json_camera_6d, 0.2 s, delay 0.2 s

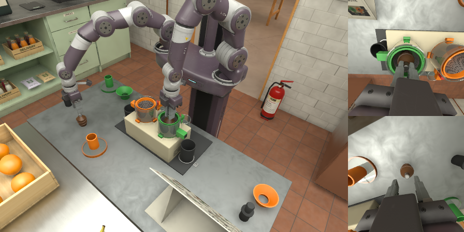R -501 -42 1151, -4 72 69, -65 -54 53, 44. L -19 -5 1001, -6 73 68, -67 -53 52, 15. Base. Camera 903, 4 -73 -68
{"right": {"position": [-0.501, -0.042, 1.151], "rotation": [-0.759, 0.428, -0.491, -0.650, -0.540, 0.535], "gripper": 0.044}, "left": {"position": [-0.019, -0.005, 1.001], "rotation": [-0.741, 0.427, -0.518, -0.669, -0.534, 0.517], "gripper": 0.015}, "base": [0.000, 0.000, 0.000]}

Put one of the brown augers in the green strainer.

{"right": {"position": [-0.501, -0.042, 1.151], "rotation": [-0.759, 0.427, -0.491, -0.650, -0.541, 0.534], "gripper": 0.044}, "left": {"position": [-0.019, -0.005, 1.001], "rotation": [-0.741, 0.428, -0.517, -0.670, -0.527, 0.524], "gripper": 0.032}, "base": [0.000, 0.000, 0.000]}
